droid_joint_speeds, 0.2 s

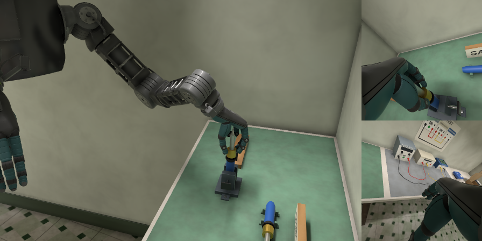R joints 83 33 -75 99 -127 86 -117, 606 -85 287, 0 0 -100, 100 0 0, 96, tips 15 -12 123, 21 106 124, 4 106 125, -13 107 122. L joints 31 30 -10 89 -4 -106 73, 581 471 136, 1 0 -100, -22 -98 0, 23, tips 14 -27 125, 24 -66 125, 6 -66 126, -10 -40 66. Torso joints 366. Base. Camera 1217 -104 633, -76 48 -43, 53 85 0

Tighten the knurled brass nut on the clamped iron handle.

[0.00, 0.00, 0.00, -0.02, 0.00, -0.01, -0.01, 0.00, 0.000, 0.000, 0.000, 0.000, 0.000, 0.000, 0.000, 0.000, 0.000, 0.000, 0.000, 0.000, 0.04, -0.02, 0.00, -0.06, -0.01, -0.03, 0.02, 0.94, 0.006, -0.055, -0.015, -0.001, 0.026, -0.005, 0.000, 0.033, -0.009, 0.000, 0.000, -0.017, 0.000, 0.000, 0.000, 0.00]
